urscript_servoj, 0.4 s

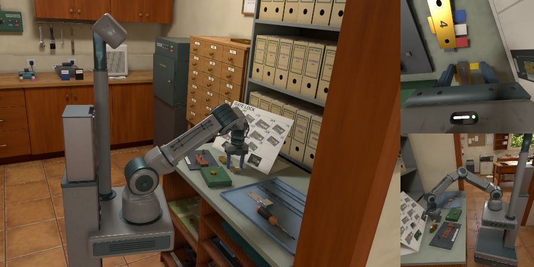R joints -6 55 49 80 -43 65 -29, 560 336 12, 0 0 -100, 100 1 0, 59. Torso joints 391. Base. Camera -33 -1119 750, 25 91 -35, 97 -24 7
servoj([-0.0962, 0.9553, 0.8619, 1.4024, -0.7526, 1.1261, -0.5138])
rq_move(117)
set_torso([0.391])
set_base([0.000, 0.000, 0.0000])

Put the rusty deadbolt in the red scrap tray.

servoj([-0.0681, 0.8971, 0.9129, 1.3843, -0.6974, 1.1905, -0.5859])
rq_move(140)
set_base([0.000, 0.000, -0.0001])
